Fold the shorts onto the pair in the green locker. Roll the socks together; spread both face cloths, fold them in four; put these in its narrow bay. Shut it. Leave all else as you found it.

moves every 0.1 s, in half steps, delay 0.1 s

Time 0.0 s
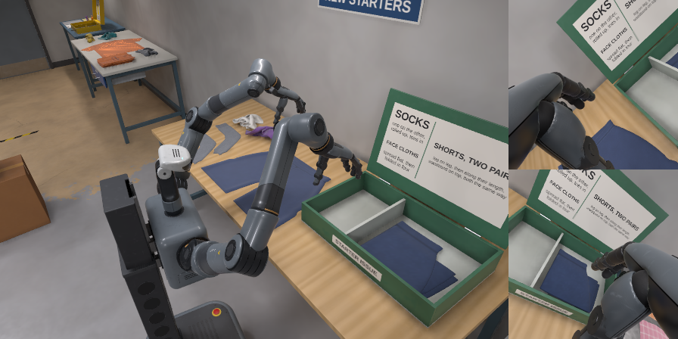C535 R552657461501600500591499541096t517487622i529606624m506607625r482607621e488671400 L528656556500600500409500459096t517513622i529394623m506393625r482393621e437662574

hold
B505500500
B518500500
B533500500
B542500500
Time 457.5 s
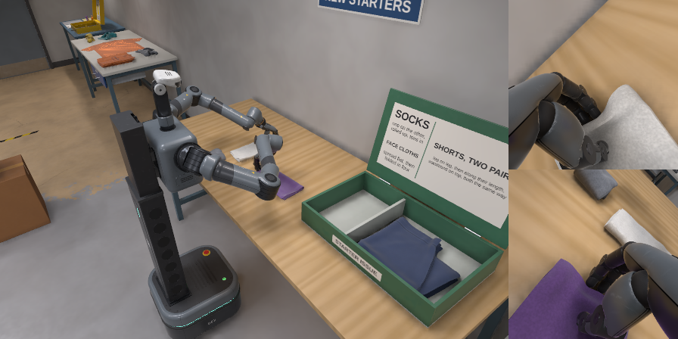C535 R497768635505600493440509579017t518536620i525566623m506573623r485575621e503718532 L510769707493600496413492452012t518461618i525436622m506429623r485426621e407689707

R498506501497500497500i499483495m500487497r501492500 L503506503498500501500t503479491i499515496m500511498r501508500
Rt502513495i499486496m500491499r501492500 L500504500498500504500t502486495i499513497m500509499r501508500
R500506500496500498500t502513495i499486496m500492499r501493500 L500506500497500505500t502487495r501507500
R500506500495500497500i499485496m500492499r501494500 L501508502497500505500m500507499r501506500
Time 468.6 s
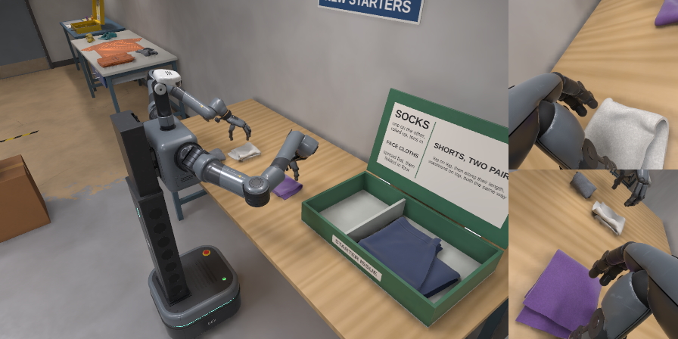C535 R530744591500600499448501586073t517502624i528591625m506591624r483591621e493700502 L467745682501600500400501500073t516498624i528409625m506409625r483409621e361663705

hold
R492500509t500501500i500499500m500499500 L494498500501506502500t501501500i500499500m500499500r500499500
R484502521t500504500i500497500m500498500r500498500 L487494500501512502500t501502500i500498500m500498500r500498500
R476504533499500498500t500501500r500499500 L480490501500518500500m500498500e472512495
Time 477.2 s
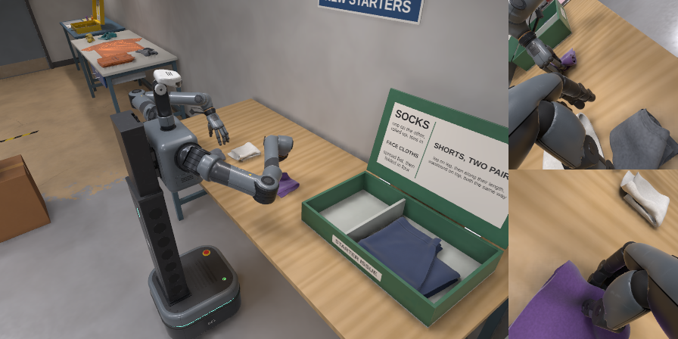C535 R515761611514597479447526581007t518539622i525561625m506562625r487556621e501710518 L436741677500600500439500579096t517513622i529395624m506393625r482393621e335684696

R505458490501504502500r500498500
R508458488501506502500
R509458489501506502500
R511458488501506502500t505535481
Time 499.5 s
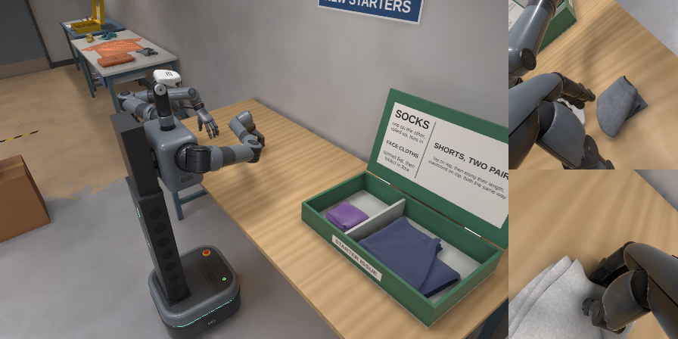C535 R486766693478597487583525550007t518541620i525564624m506565625r486560622e486714595 L420741696500600500432500574096t517513622i529395624m506393625r482393621e324682685

Rr500498500
R499506498t504530484m500487495
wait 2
R499494498498500501500
R497480497
R495462494i498476491
R495446491m500487495r500498499
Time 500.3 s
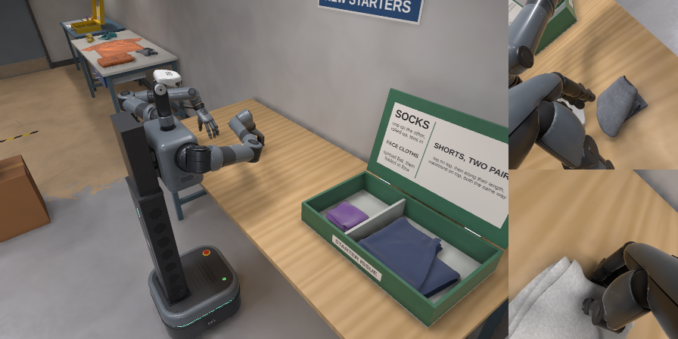C535 R485764692478597487583526550007t518541620i525564624m506564625r486560622e487713595 L420741696500600500432500574096t517513622i529395624m506393625r482393621e324682685

R497440487500498500500
R496440485500496497500t504531483i498476490m500486494r500498500
R499440483500496497500r500498500
R499442480502496499500
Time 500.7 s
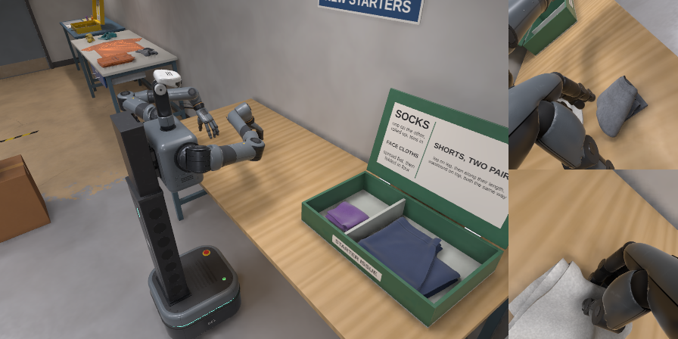C535 R484751690479597487582524552007t518540621i525563624m506564625r486559621e490709593 L420741696500600500432500574096t517513622i529395624m506393625r482393621e324682685

R505444478502496499500e521478482
R506448474502498496500e521476482
R511450470502498496500
R516454466
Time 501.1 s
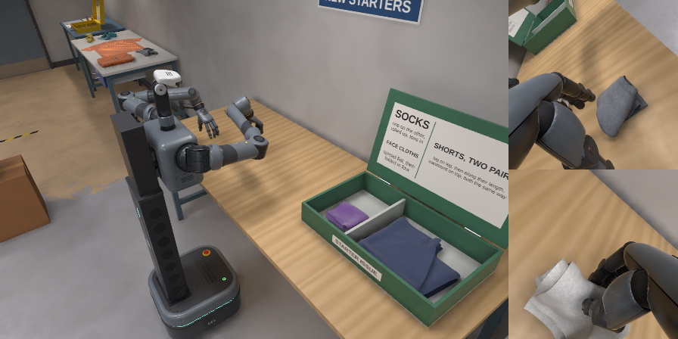C535 R485739684482598488582521553006t518540621i525563624m506564625r486558621e495705588 L420741696500600500432500574096t517513622i529395624m506393625r482393621e324682685

R520460462502498499500
R523462459502498499500
R524464457500498497500
R525466455500498497500
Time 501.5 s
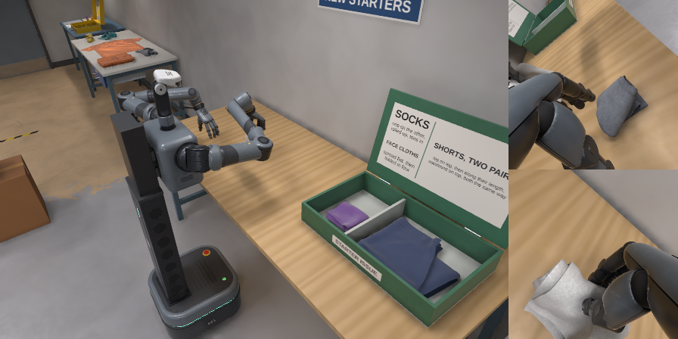C535 R490731676484598490581519555006t518540621i525563625m506564625r486558621e500704581 L420741696500600500432500574096t517513622i529395624m506393625r482393621e324682685

R525470455500496497500
R528472455500498497500t504531483
R529472454502498499500
R529474454502498499500
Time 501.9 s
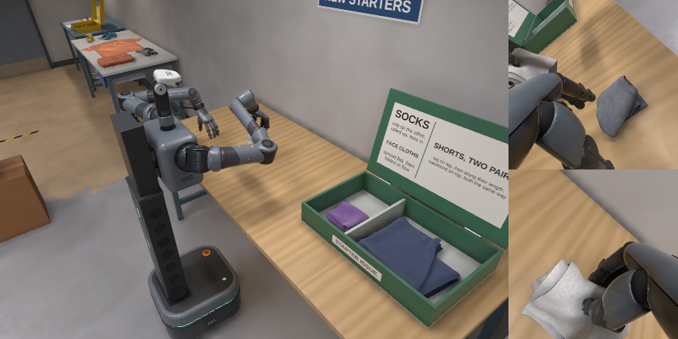C535 R495724666486599490581517556006t519541621i525563625m506564625r486558621e504703572 L420741696500600500432500574096t517513622i529395624m506393625r482393621e324682685

R531476453e517490455
R531478453500500497500
R531478453e514486452
R531478453e514472446
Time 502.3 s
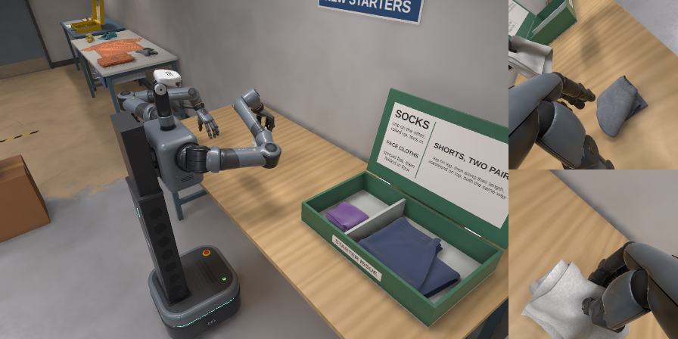C535 R502720656488599491581515557006t519541621i525563625m506564625r486558621e507701562 L420741696500600500432500574096t517513622i529395624m506393625r482393621e324682685

R531478453502500499500e512474446
R530480451e507486447
R530482451e504494449
R532482452e503496451
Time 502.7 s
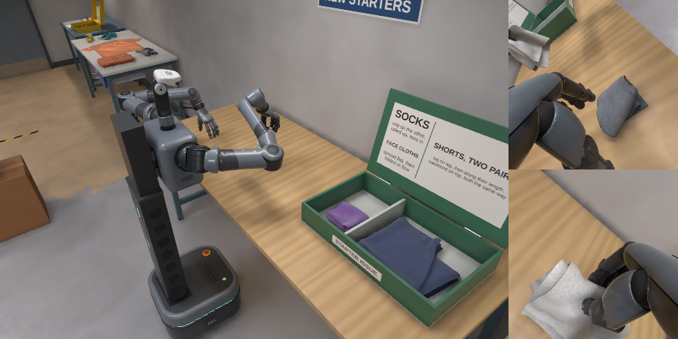C535 R508715646488599492581514557006t519541621i525563625m506564625r486558621e509697550 L420741696500600500432500574096t517513622i529395624m506393625r482393621e324681685

R532482452502498499500e501494455
R532484452
R531486450
R531488450499500498500
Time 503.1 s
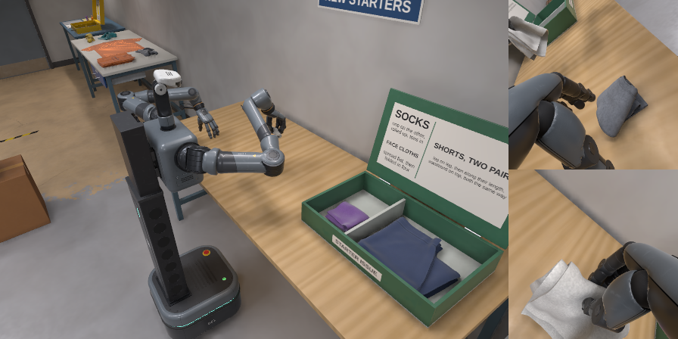C535 R515712636489599493581513557006t519541621i525563625m506564625r486558621e509697539 L420741696500600500432500574096t517513622i529395624m506393625r482393621e324682685

R532490452500500497500
R532490452
R533492449
R531494450
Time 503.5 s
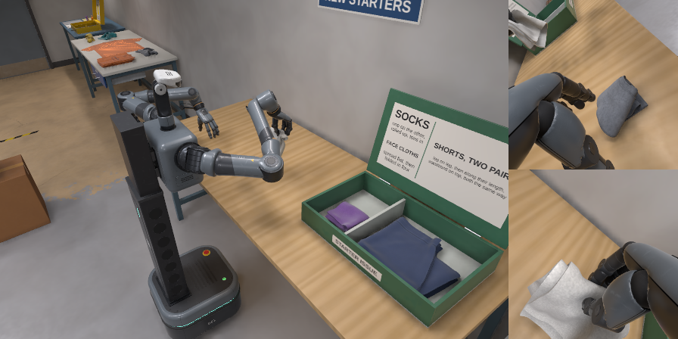C535 R522710625490599493581512557006t519541621i525563625m506564625r486558621e507696529 L420741696500600500432500574096t517513622i529395624m506393625r482393621e324682685

R524496464
R515498477
R510500487500500497500
R506498492
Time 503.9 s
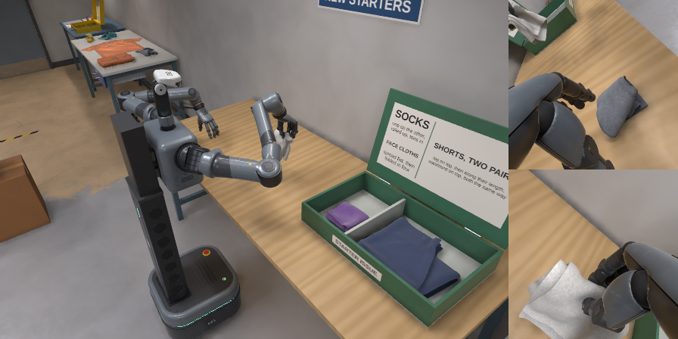C535 R527709618490599493581512557006t519541621i525563625m506564625r486558621e505696523 L420741696500600500432500574096t517513622i529395624m506393625r482393621e324682685

R502500496500500500500
hold
R500500500
hold
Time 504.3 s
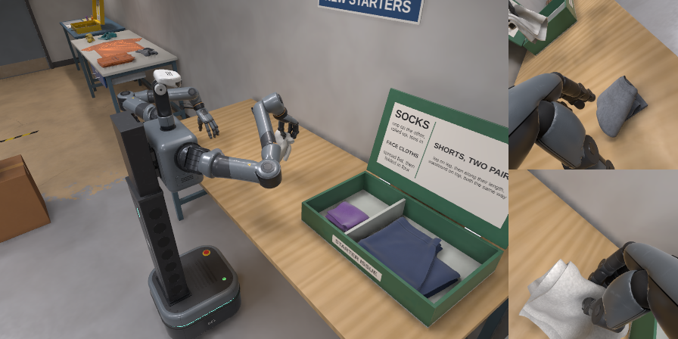C535 R527709617491599493581511557006t519541621i525563625m506564625r486558621e505696523 L420741696500600500432500574096t517513622i529395624m506393625r482393621e324682685

hold
hold
hold
hold
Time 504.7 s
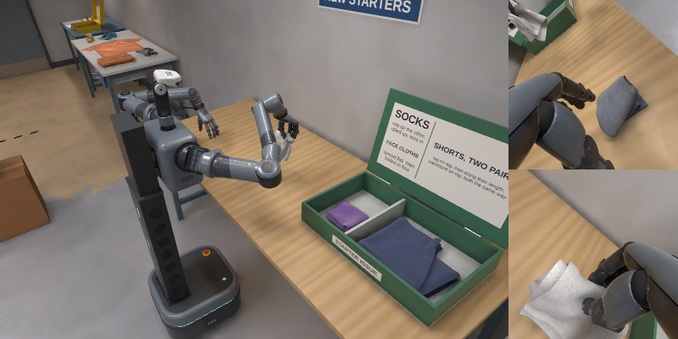C535 R527709617491599493581511557006t519541621i525563625m506564625r486558621e505696523 L420741696500600500432500574096t517513622i529395624m506393625r482393621e324682685

hold
hold
hold
hold
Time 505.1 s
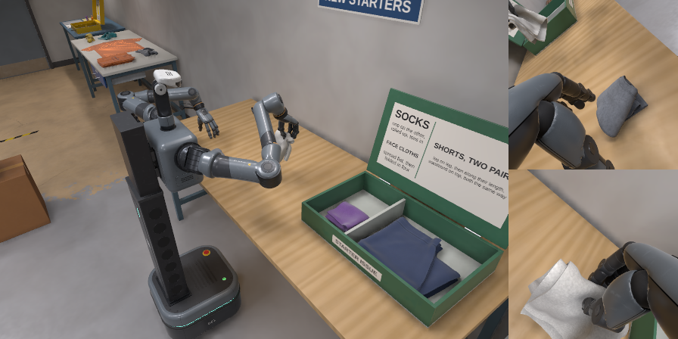C535 R527709617491599493581511557006t519541621i525563625m506564625r486558621e505696523 L420741696500600500432500574096t517513622i529395624m506393625r482393621e324682685

hold
hold
hold
R508498488
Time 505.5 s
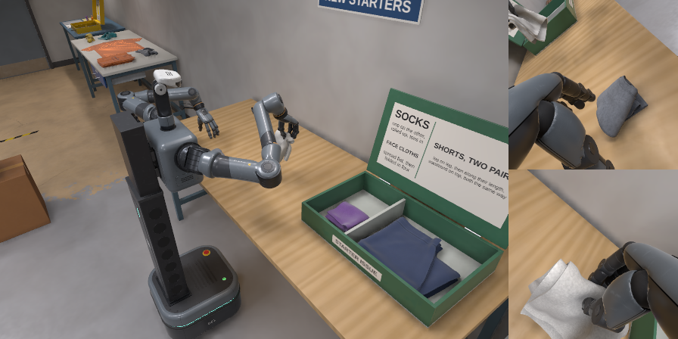C535 R527709617491599493581511557006t519541621i525563625m506564625r486558621e505696523 L420741696500600500432500574096t517513622i529395624m506393625r482393621e324682685

R516496476502500499500
R525494461
R530492451e482486457
R534492448502500499500
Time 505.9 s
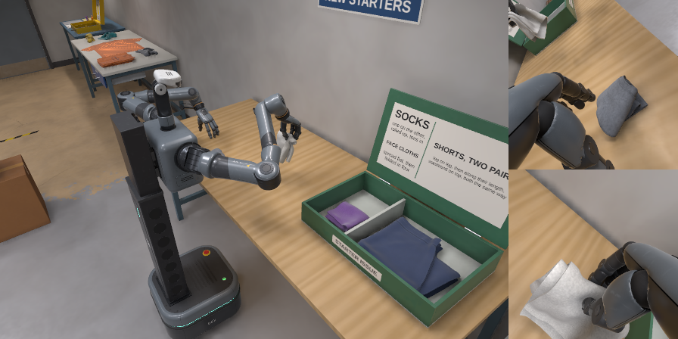C535 R531708611491599494581511557006t519541621i525563625m506564625r486558621e502694516 L420741696500600500432500574096t517513622i529395624m506393625r482393621e324682685

R534492448
R533494449
R533494449
R533496449500500497500
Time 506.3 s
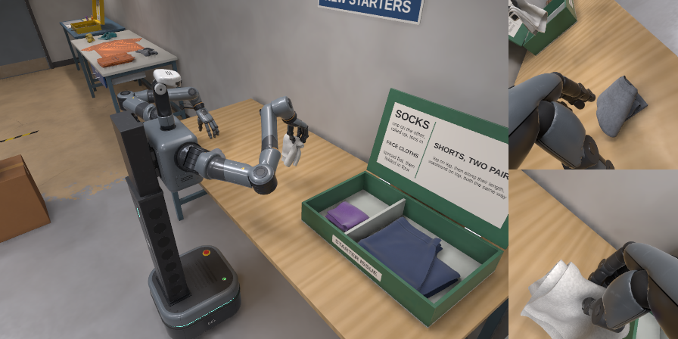C535 R538707600492600495582510557006t519541621i525564625m506564625r486558621e498692507 L420741696500600500432500574096t517513622i529395624m506393625r482393621e324682685

R534496448
R534496448502502499500
R533496449
R533498449
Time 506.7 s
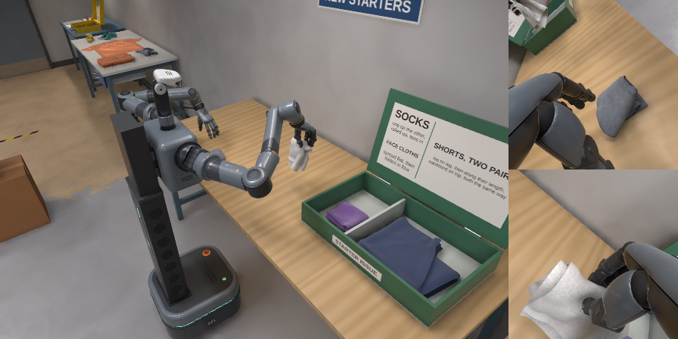C535 R546706589493600496582508556006t519541621i525564625m506564625r486558621e492689500 L420741696500600500432500574096t517513622i529395624m506393625r482393621e324682685

R534498448500500497500e473480471
R534498448e472474474
R533498449e476480478
R533498449502500499500
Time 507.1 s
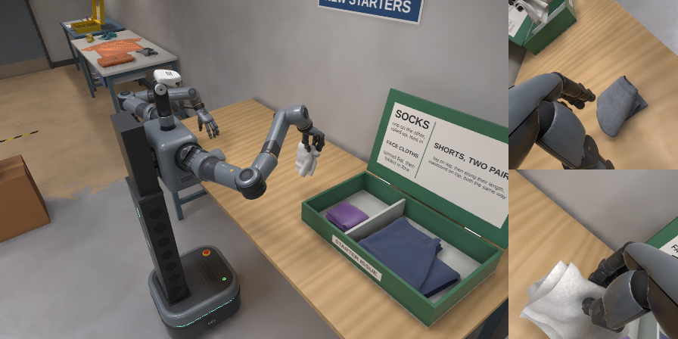C535 R553706578494600496582507556006t519541621i525564625m506564625r486558621e487685495 L420741696500600500432500574096t517513622i529395624m506393625r482393621e324682685

R534502448
R534502448
R533500449500502500500
R533500449
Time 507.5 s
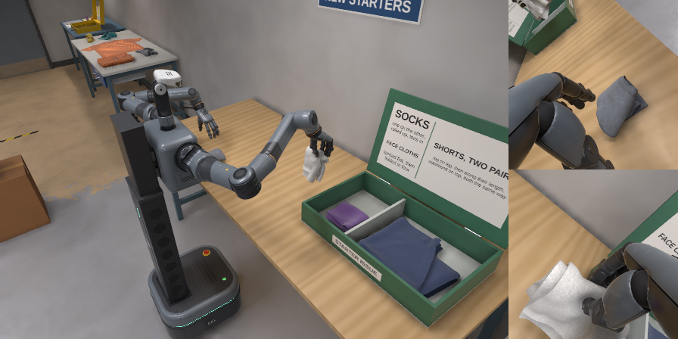C535 R560706567494600496582507556006t519541621i525564625m506564625r486558621e483682492 L420741696500600500432500574096t517513622i529395624m506393625r482393621e324682685

R533502449
R534504448
R534506448
R533506449499502498500
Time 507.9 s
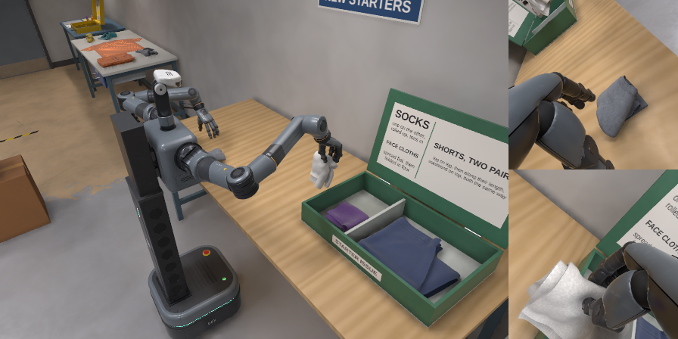C535 R567707556494600496583507556006t519541621i525564625m506564625r486558621e482682491 L420741696500600500432500574096t517513622i529395624m506393625r482393621e324682685

R533506449
R533508449
R532510452
R531516453
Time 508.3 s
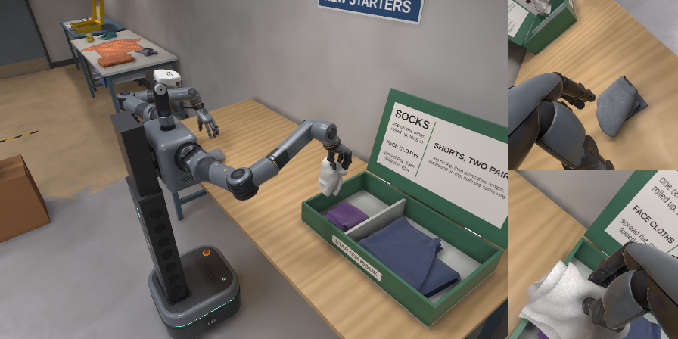C535 R574708545494600496583507555006t519541621i525564625m506564625r486558621e483684491 L420741696500600500432500574096t517513622i529395624m506393625r482393621e324682685

R529524454498500501500
R525538461
R520548470498500501500
R513554478497502503500
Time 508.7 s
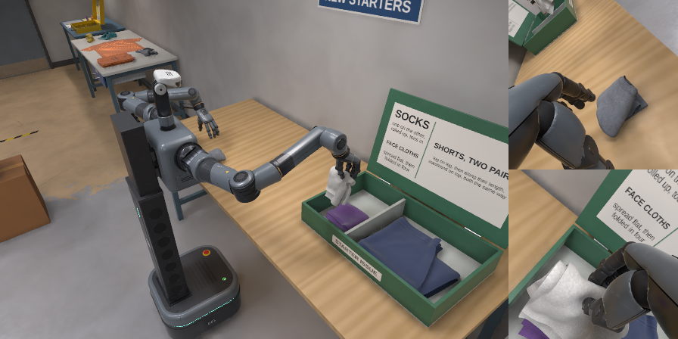C535 R580715536493600496583508555006t519541621i525564625m506564625r486558621e484688492 L420741696500600500432500574096t517513622i529395624m506393625r482393621e324682685

R510558484e503514500
R506560492497500503500e504514502 Le500498500
R504556499497498505500t504531483e508518506
R503544503e507516505
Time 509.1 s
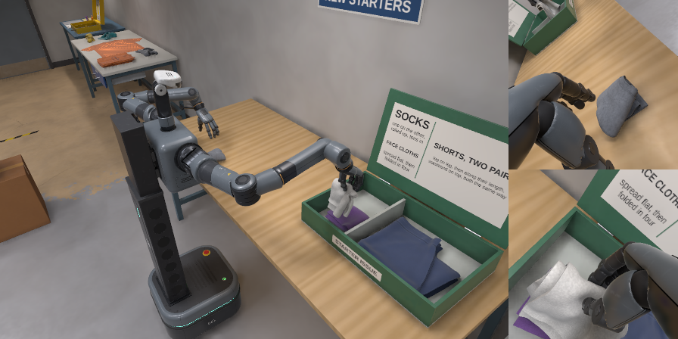C535 R582727533491599494583511554006t519541621i525564625m506564625r486558621e485691492 L420741696500600500432500574096t517513622i529395624m506393625r482393621e324682685

R501530502498500501500
R500516500i498475490r500498499
R500510500498500501500m500485494
hold
